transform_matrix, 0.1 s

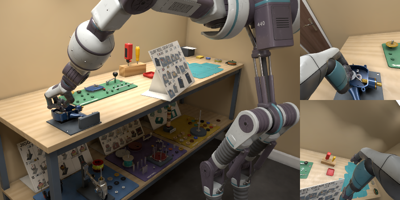R 597 67 567, 0 0 -100, 100 0 0, 119, tips 21 -14 152, 30 130 154, 6 130 155. L 292 822 62, 23 -16 -96, -55 -84 1, 0, tips 30 -55 100, 26 -59 153, 8 -55 93. Base. Camera -923 989 584, 83 -42 -37, -44 -90 3
right matrix: 0.002 1.000 0.001 0.597 1.000 -0.002 0.002 0.067 0.002 0.001 -1.000 0.567; gripper: 0.119; thumb: 0.021 -0.014 0.152; index: 0.030 0.130 0.154; middle: 0.006 0.130 0.155
left matrix: 0.804 -0.546 0.235 0.292 -0.520 -0.838 -0.165 0.822 0.287 0.011 -0.958 0.062; gripper: 0.000; thumb: 0.030 -0.055 0.100; index: 0.026 -0.059 0.153; middle: 0.008 -0.055 0.093
base: 0.000 0.000 0.000

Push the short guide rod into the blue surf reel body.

right matrix: 0.002 1.000 0.002 0.597 1.000 -0.002 0.000 0.068 0.000 0.002 -1.000 0.567
left matrix: 0.785 -0.537 0.309 0.291 -0.523 -0.842 -0.134 0.823 0.332 -0.056 -0.942 0.061; thumb: 0.031 -0.056 0.100; index: 0.026 -0.059 0.154; middle: 0.009 -0.055 0.093
